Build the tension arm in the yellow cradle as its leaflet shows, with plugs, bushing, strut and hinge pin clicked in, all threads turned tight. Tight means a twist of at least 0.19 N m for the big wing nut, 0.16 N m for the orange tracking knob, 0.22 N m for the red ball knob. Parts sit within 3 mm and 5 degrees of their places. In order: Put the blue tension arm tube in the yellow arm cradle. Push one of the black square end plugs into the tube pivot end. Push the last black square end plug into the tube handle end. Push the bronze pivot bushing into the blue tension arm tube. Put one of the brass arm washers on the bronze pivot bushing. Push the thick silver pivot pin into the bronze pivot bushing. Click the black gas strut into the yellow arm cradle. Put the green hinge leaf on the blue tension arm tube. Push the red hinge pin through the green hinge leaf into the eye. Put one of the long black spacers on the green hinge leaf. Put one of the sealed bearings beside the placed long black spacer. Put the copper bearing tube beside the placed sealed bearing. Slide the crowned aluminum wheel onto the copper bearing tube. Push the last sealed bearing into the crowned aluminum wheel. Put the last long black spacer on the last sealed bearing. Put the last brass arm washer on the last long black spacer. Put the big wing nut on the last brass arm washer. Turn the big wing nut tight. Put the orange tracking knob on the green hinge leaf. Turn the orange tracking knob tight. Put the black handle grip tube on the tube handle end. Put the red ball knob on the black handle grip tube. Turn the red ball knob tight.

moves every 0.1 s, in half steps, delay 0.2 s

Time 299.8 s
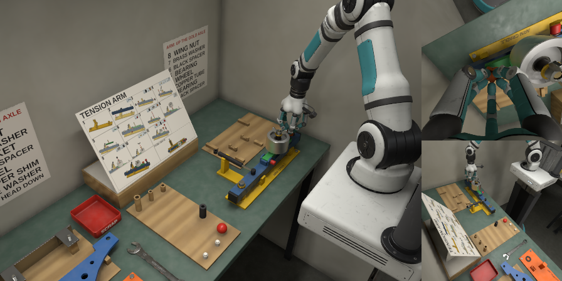C538 R583702536496600496415498552018t500483647i517494647m510514646r490513646l484495646e598560476

R499510493493606497500r499502501
R499512493493606495500
R499512493493604495500
R499510493493604497500i499500499r498502501
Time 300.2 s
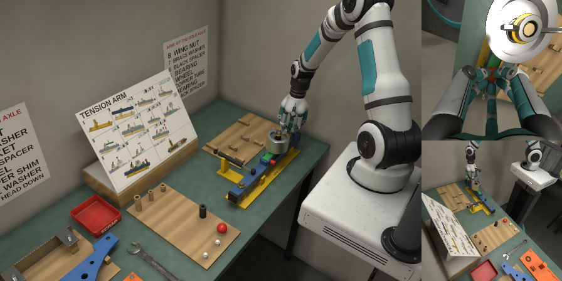C538 R583702536496600496478503597018t500482647i517495647m510514646r491513646l484495646e598560476

R499510493494606498500t500499500
R499510493495606496500l498496502
R499510493493604495500l499495501
R499510493493604497500t500502499m501501501
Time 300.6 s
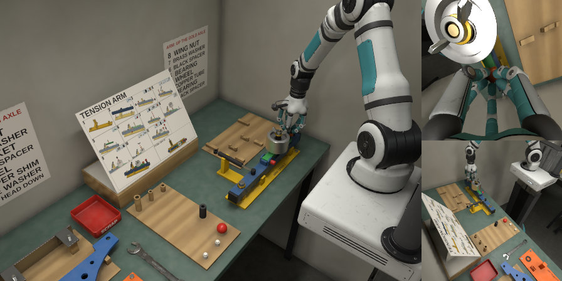C538 R583702536496600496554506584019t500481648i516495646m510513646r491514646l483497647e598560476

R500510494494604498500r497501502l498495501
R501510492495606496500
R499510491493606495500r496501502
R499510493493604497500m501502502r495500502l499499501
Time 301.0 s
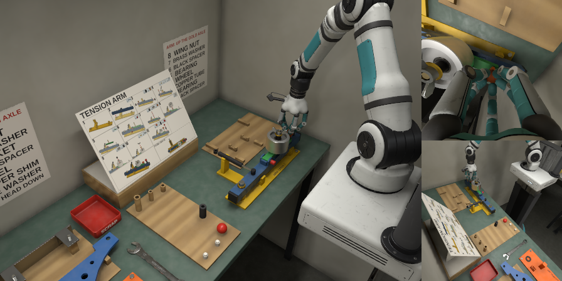C538 R583702536496600496598505521018t500482647i516495646m510513646r492515646l483493647e598561476

R500510494493604497500i501500501l499500501
R500510494493604495500m500503502l500501500
R499510493493604495500i502500501l500501500
R499508493495598496500m500504502l500501499
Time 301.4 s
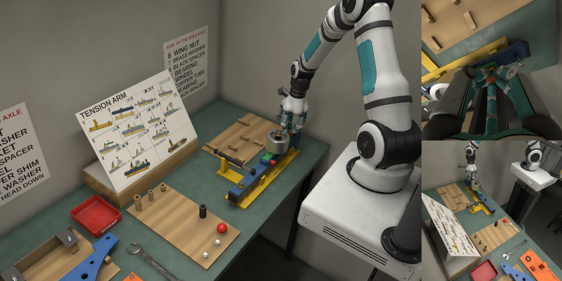C538 R583702536495600495583501445018t500482647i515494646m511512646r490514647l482492648e598561476

R500502494496566498500l501501500
R500494494i503500502m499505502l501502500
R502492494499472502500r501500500l501501500
R502494496503428503500i501500500m500501500r502500499
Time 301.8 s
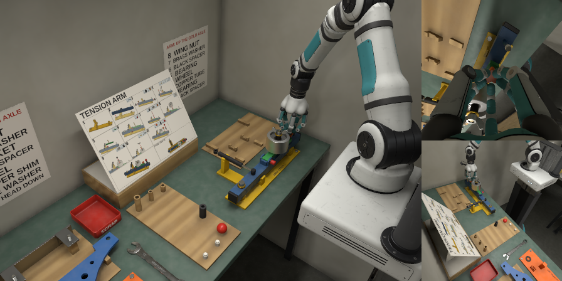C538 R583702536495600495539497408020t500482647i516494646m511513647r487514648l483493647e598560476

R501496498505406504500i499500499m500498499
R501498498504398506500r502500499
R501498498504396506500
R503500499506396507500
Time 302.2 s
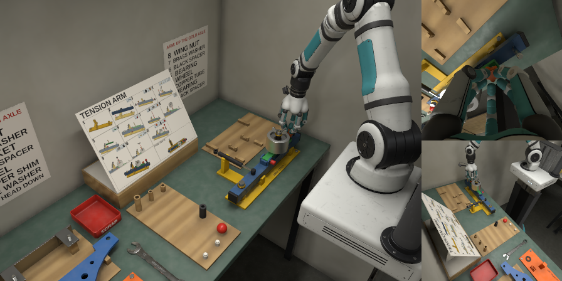C538 R583701536496600495582500442020t500482647i517495647m510515647r489514647l483494647e598560475

R501498498506396507500
R501498498505398504500
R501498498505398504500
R501500498504396506500
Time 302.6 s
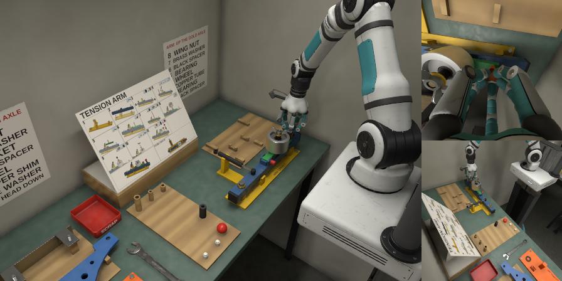C538 R583701536495600495598506518019t500482647i517494647m510515647r490514647l483494647e599560475

R503498499504396506500
R503498499504398506500
R501498498506398507500
R501500498506396507500
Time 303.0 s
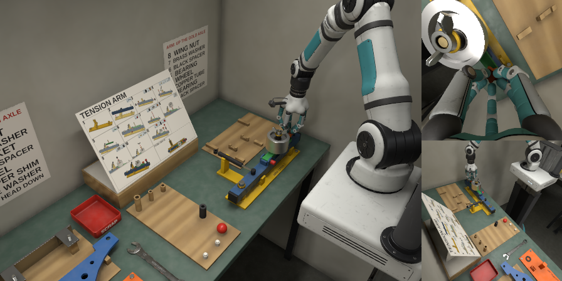C538 R583701536496600494556507583019t500482647i517494647m510515647r490514647l483494647e598560476

R502498496505396504500
R502498496505398504500
R501498498504398506500
R501498498504396506500
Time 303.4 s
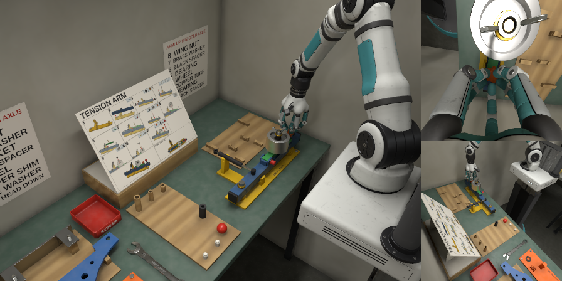C538 R583701536496600495480504598019t500482647i517494647m510515647r490514647l483494647e599560476

R501498498507396505500
R501498498507398505500
R501498498504398506500
R503498499504396506500
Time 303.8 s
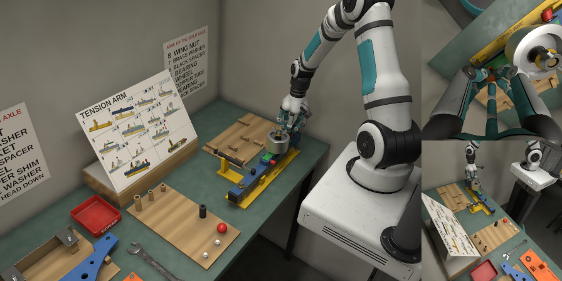C538 R583701536495600495416499554019t500482647i517494647m510515647r490514647l483494647e599560475

R503500499505396504500
R502498496505398504500
R502498496506398507500
R501498498506396507500
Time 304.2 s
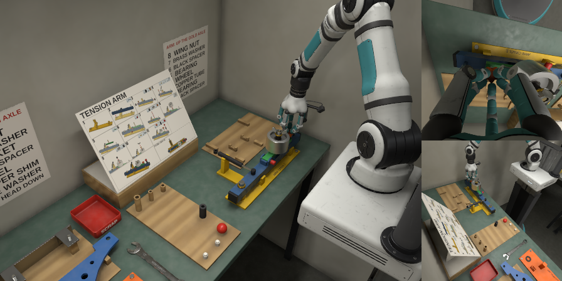C538 R583701536496600494403495478019t500482647i517494647m510515647r490514647l483494647e598560476

R501498498505396504500
R501498498505398504500
R501498498504402506500
R501498498504428506500
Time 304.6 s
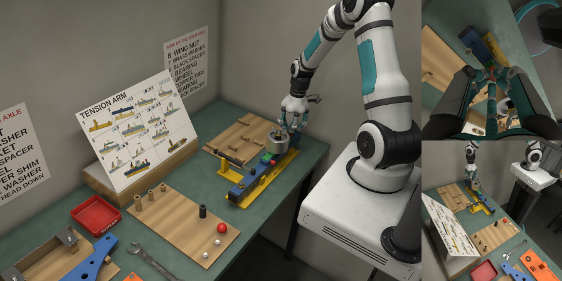C538 R583701536496600494447493415019t500482647i517494647m510515647r490514647l483494647e598560476

R501498498501468503500
hold
hold
R502500496
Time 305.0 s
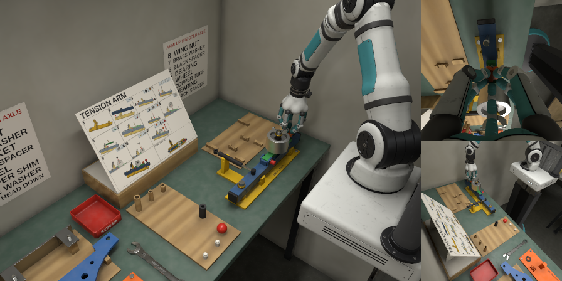C538 R583701536495600494487494401019t500482647i517494647m510515647r490514647l483494647e599560476

R502510496
R502516496500508500500
R502512496499542497500
R502512496495578496500
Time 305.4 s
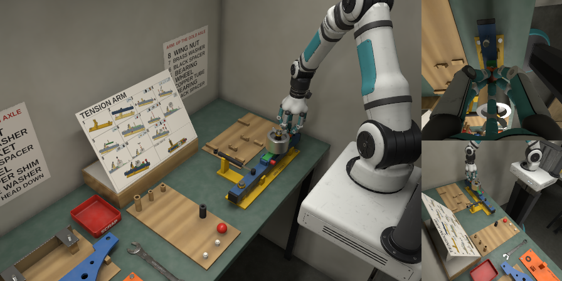C538 R583702536495600494486494401019t500484646i517495646m510515647r490514647l484495647e598561476

R502512496493598495500t500498501
R502512494493604495500l500499500
R500512494493604495500i499499501
R501512492493604495500t500497502l499498500
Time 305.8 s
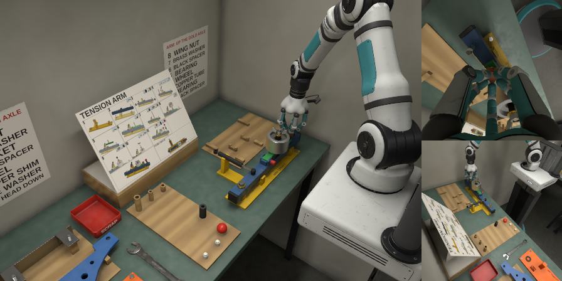C538 R583702536495600495433494426018t500484646i517495646m510514647r490514647l484496646e598561476

R501512492493606495500l499497501
R500512494493606495500t500497502
R500512494493604497500t500496502
R500512494493604497500l499497501
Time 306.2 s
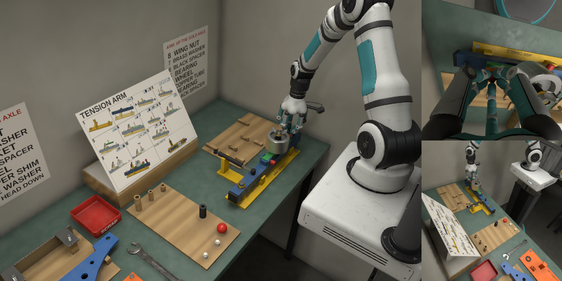C538 R583702536496600496400496496018t500484646i516494647m510514647r490514647l484496646e598560476

R500512494493606495500
R500510494493606495500r499500501
R500510494493604497500t500497502
R500510494493604497500l498498502
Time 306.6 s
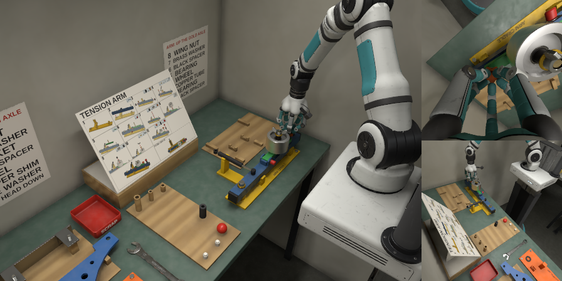C538 R583702536496600496427500568018t500483646i516494647m510514647r491513646l484495646e598561476

R499510491493604495500
R499510491495604496500r499502501
R499510493495606496500
R500510494493606497500t500499500r498502501
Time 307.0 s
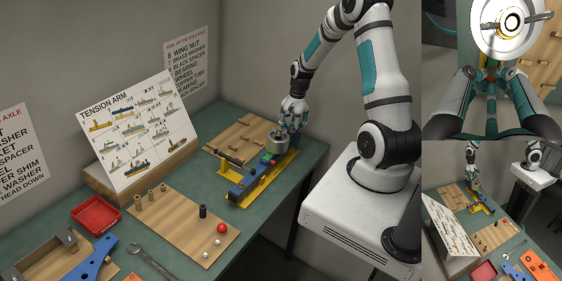C538 R583702536496600495497505600019t500481648i516494647m510513646r490513646l483495646e598561476

R500510494493604497500i501500500
R500510494493604495500t500501499
R499510493493606495500t500502499r498502502
R499510493493606495500i501501500m501502501l500497501
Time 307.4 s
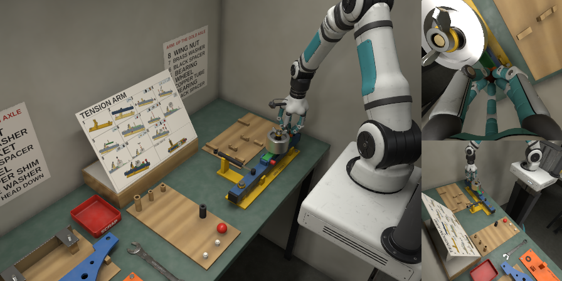C538 R583702536496600495569506572019t500480648i516494647m510513646r490513646l483495647e598561476

R500510494493604495500
R500510494495604496500i502501500
R500510494495606496500
R500510494495606496500l500499500
